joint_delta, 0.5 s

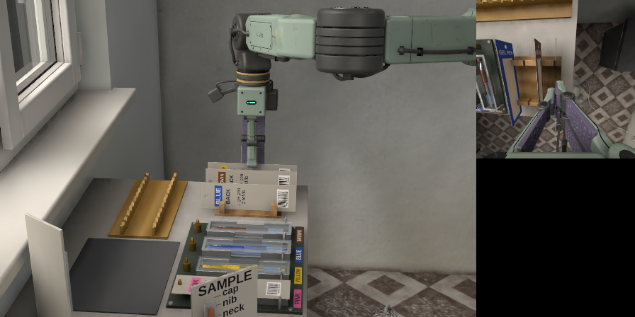R joints -53 97 99 111 88 85 -69, 683 12 65, -3 10 -99, 20 -97 -11, 1. Torso joints 576. Base. Camera 314 1298 633, 27 -88 -39, -96 -30 0

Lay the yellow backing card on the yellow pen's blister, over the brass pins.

R499518463501472528501499 T502
